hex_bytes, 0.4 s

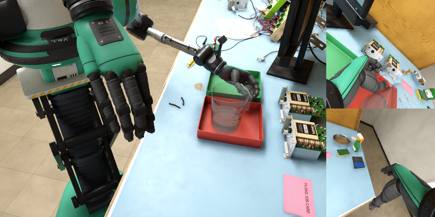R -57 261 330, 0 100 0, 51 0 -86, 96, tips 15 -12 123, 21 106 124, 4 106 125, -13 107 122, -28 104 102. L 292 550 755, 24 30 -92, -93 -22 -31, 31, tips 15 -25 124, 21 -69 125, 4 -72 125, -12 -72 121, -28 -72 109. Camera 1557, -1 63 78, 100 1 0

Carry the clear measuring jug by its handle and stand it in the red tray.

8008008008008008000008008008008008008008008008008008008008008008007F77D17D8800800800AE5800800800800800800800800800800800800800800800
